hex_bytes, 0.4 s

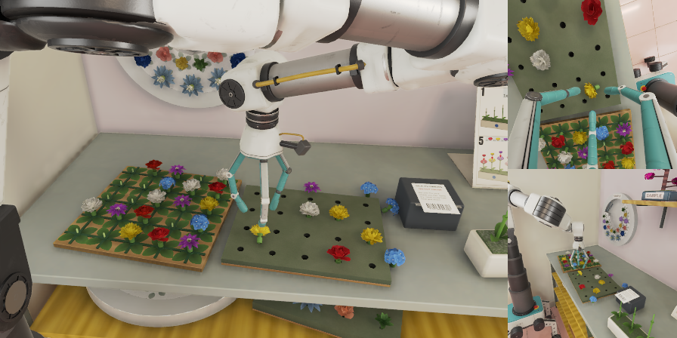R 16 511 671, -1 100 0, -80 -1 -60, 55, tips 0 -34 200, 29 17 199, -29 17 199. Base. Camera 604, 0 52 86, 100 -1 0

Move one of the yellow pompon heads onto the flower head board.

8028078038057F9F5AAF0800800800800800800800800800800800800
